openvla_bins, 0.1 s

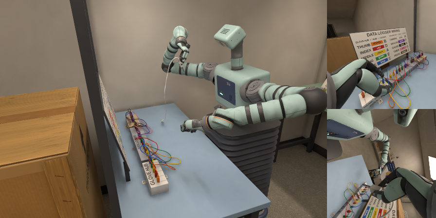R 100 -260 1226, -29 95 9, 39 20 -90, 3, tips 15 28 104, 13 49 105, 5 37 52. L 107 96 961, -14 47 87, 99 13 9, 16, tips 13 -19 105, 13 -60 105, 5 -36 62. Base. Camera 1535, -5 -91 -40

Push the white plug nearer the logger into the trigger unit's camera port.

126 110 122 116 119 139 0 128 128 128 128 128 128 128 128 128 128 128 128 128 128 128 52 128 128 128 128 128 128 128 128 128 128 128 128
